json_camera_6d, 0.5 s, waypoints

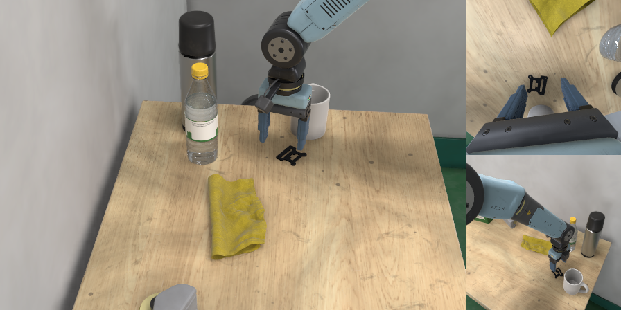R 101 -34 1382, 0 79 62, -94 -21 27, 68. Camera 879, 0 -78 -62
{"arm": {"position": [0.101, -0.034, 1.382], "rotation": [-0.338, 0.580, -0.741, -0.941, -0.206, 0.268], "gripper": 0.068}}

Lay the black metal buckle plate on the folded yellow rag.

{"arm": {"position": [0.114, -0.031, 1.376], "rotation": [-0.630, 0.480, -0.611, -0.777, -0.389, 0.495], "gripper": 0.068}}
